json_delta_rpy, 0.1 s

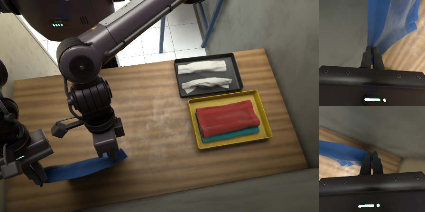R 611 -79 451, 50 0 -86, 39 -89 22, 4. L 580 92 419, 47 1 -88, -87 -15 -46, 4. Base. Camera 664 185 1012, -32 8 -94, 16 99 3

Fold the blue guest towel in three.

{"right": {"position": {"x": -0.5, "y": -0.1, "z": 13.4}, "rotation": {"roll": 0.6, "pitch": -1.0, "yaw": -0.8}, "grip": 0.00}, "left": {"position": {"x": 7.0, "y": 4.4, "z": 12.9}, "rotation": {"roll": 0.8, "pitch": -1.4, "yaw": -1.7}, "grip": 0.00}}
